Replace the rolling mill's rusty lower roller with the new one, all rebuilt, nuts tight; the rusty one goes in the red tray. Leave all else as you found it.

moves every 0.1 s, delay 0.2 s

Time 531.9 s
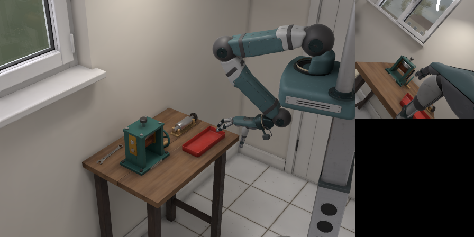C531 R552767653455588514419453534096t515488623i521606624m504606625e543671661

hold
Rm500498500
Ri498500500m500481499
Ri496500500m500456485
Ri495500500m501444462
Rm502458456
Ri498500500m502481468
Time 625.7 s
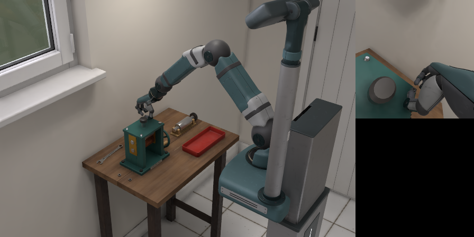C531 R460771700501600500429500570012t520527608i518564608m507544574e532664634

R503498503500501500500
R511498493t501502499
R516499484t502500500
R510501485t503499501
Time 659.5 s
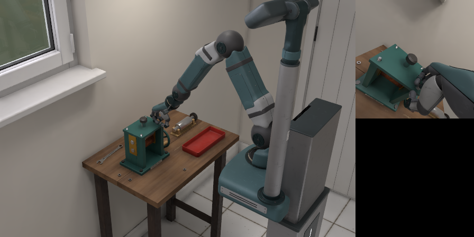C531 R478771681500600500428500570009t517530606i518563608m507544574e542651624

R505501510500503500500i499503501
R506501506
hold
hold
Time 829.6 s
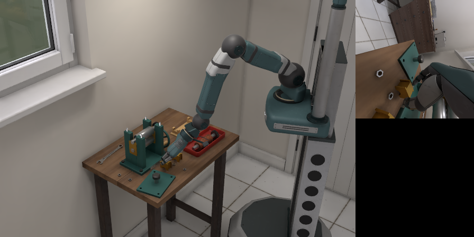C531 R485806665454583532443500418026t515518624i515575625m506544574e553678684

hold
Rt500505500i500495500
hold
Rt500505500i500495500
Rt500504500i500495500
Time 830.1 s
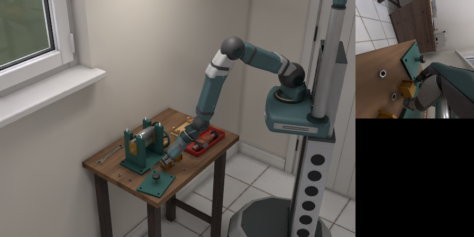C531 R485808664454583532443500418025t515519624i515574625m506544574e553679684

Rt500503500i500495500
R500500500t500503500i500494500
Rt500503500i500500499
Rt500503500
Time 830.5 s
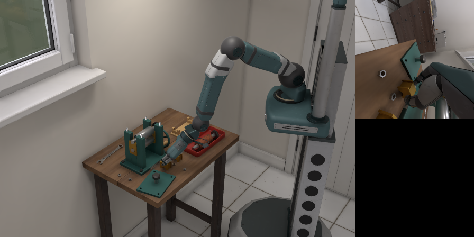C531 R485808664454583532443500418016t515525624i515569626m506544574e553679684

Rt500504499i501493498m500500499
Rt501515496i502481495m500500497
Rt502525491i504472490
Rt503528490i505471489m500500497
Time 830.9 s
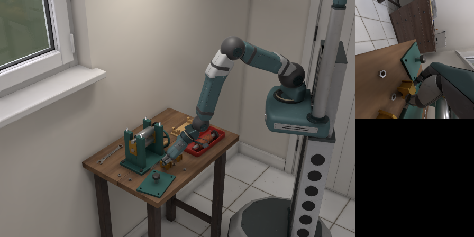C531 R485808664454583531443500418014t515527624i515567625m506544574e553679684

Rm500500497
Rm500500497
Ri505473489m500500497
Rm500500497
hold
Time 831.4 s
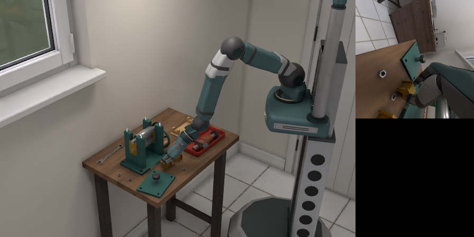C531 R485808664454583531443500417011t516527624i515564625m507544569e553679684

Rm500500497
hold
Rm500500497
hold
R500499500
R500493500m500501499
R500484500
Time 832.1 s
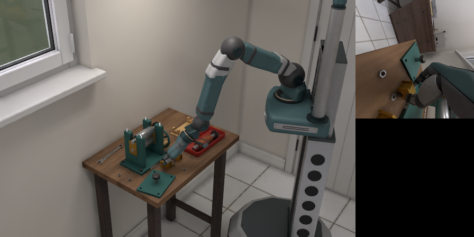C531 R485808664454583531443500418011t516527624i515564625m507544563e553679684

R500470500
R501459500
R500451500
R500447501
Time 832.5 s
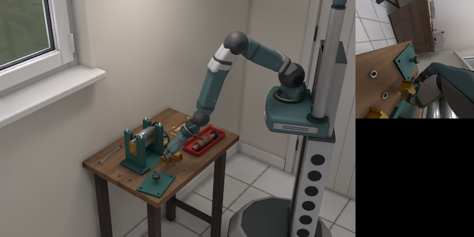C531 R485798664454583531444500417012t516527624i515564625m507545563e556674685

R500445501
R499445501
R493447501
R485450502501501500500
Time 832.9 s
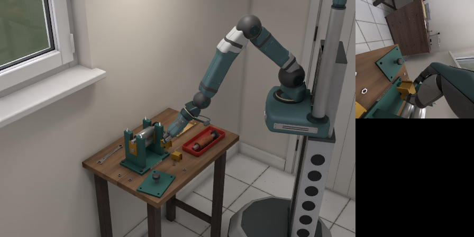C531 R485776664454583531444500417012t516527624i515564625m507545563e568659689

R471460502
R459472502500502501500
R451486502500503501500
R448496503
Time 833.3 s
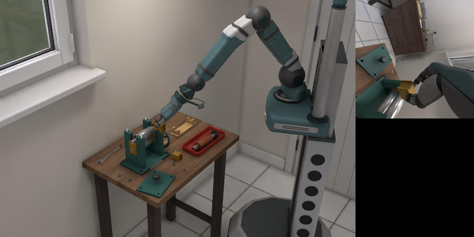C531 R476756665454583533442500418012t516527624i515564625m507545563e577651693

R452505503501502501500
R460510502
R476515500500501501500
R492518499
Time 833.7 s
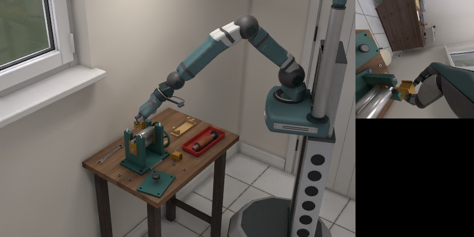C531 R455756666455582535440501420012t516527624i515564625m507545563e566660692

R500511499
R501504500
R500500500500500501500
hold
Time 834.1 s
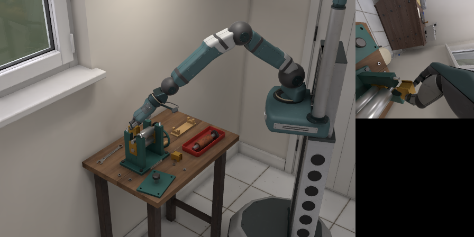C531 R451762665455582535439500421012t516527624i515564625m507545563e560666691

R501499500t501528489
hold
hold
hold
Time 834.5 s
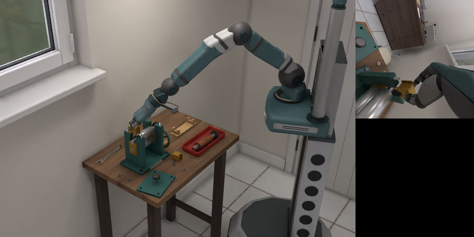C531 R451762665454582535439500421012t516528624i515564625m507545563e560666691

R500503500501499500500
R500506500501499501500
R500506500501499501500
R501505500
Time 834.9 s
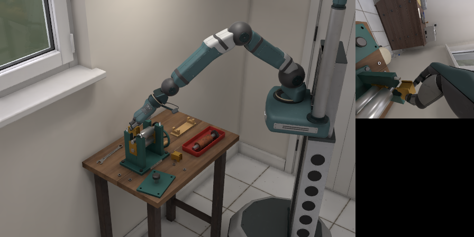C531 R451763665454581535440501420012t515528624i515564625m507545563e560667691

R501505500
R500506501
R500504501
hold
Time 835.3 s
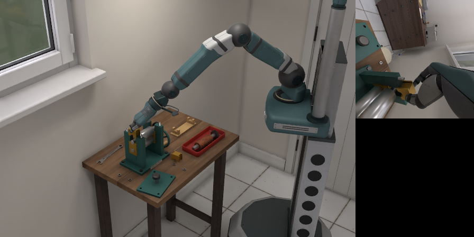C531 R451765665453581535440501420012t515528624i515564625m507545563e559668691

hold
R500503500499501499500
R499508500
R499511500499501500500
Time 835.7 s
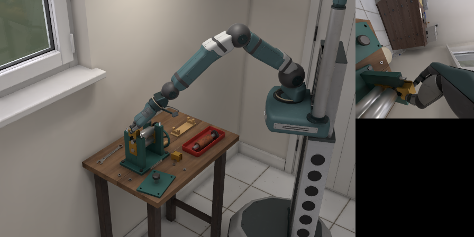C531 R451766666453581535440501420012t515528624i515564625m507545563e558668691

R500511500
R500510500
R500508500
R500505500
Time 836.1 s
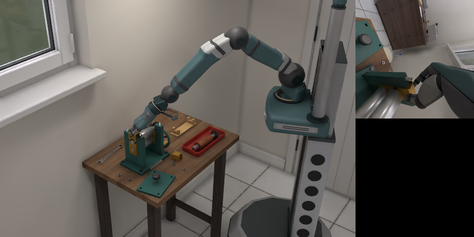C531 R451771666454582535439500421012t515528624i515564625m507545563e557671690

Rt503527490i505472488
hold
hold
R500500500
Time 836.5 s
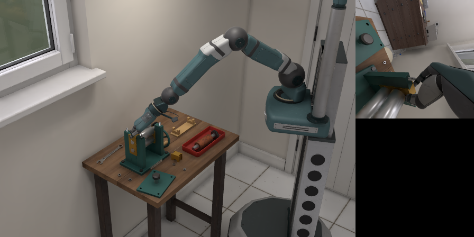C531 R451773666454582535439500421012t515528624i515564625m507545563e556672690

hold
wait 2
Rt501517495i503483494
Rt500503499i500497499
Rt500498500i500502500
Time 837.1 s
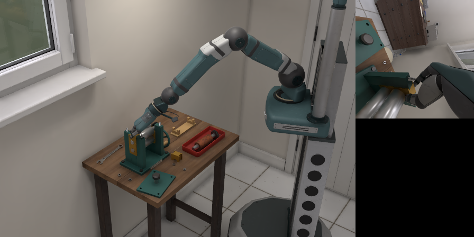C531 R451773666454582535439500421012t515527624i515564625m507545563e556672690

Rt500497500i500504500
Rt500493500i500508500m500500502
Rt500491500i500510500m500499506
Rt500494500i500507500m500498507
Rm500499507
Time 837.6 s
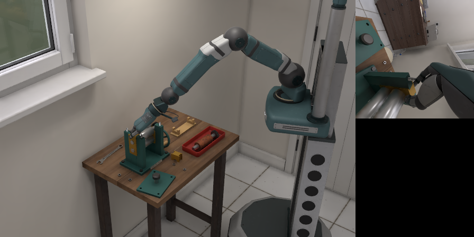C531 R451773666454582535439500421018t515523624i515569625m507545563e556672690

Rm500500506
Rt500501500
hold
hold
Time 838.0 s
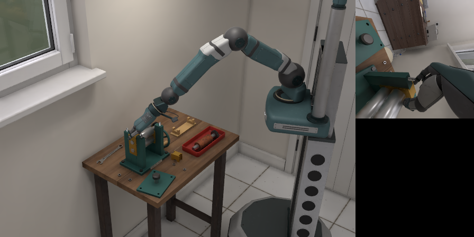C531 R451773666454582535439500421027t515517624i515575625m507543572e556672690

R502488501
R507477502
R522474506501499502500
R537478511503497503500
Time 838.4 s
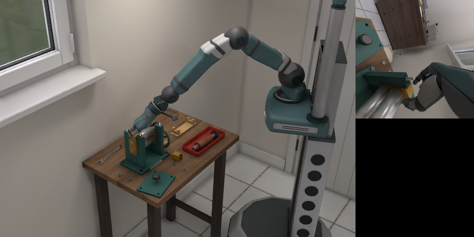C531 R451769666454582535439500421026t515518624i515575625m507544574e557671690

R547488514503497504500
R552500516503497504500
R553506517504496505500
R552509517504496505500
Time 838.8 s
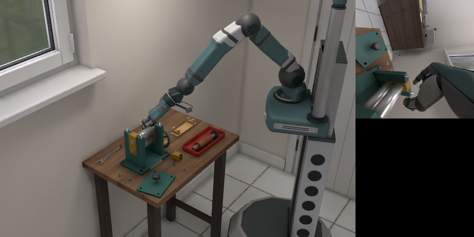C531 R468762670448578536442499418026t515518624i515576625m507544574e568658693

R550516516503497504500
R545525515503498503500
R533538511503498502500
R520548507502499502500
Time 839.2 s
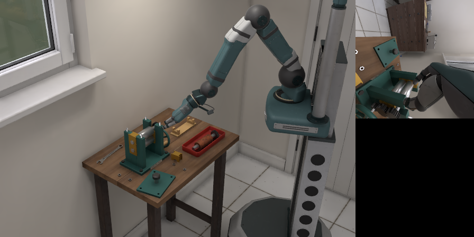C531 R490767677441572537447499415026t515518624i515576625m507544574e577651695

R509552503
R503551501
R500541501
R500529500
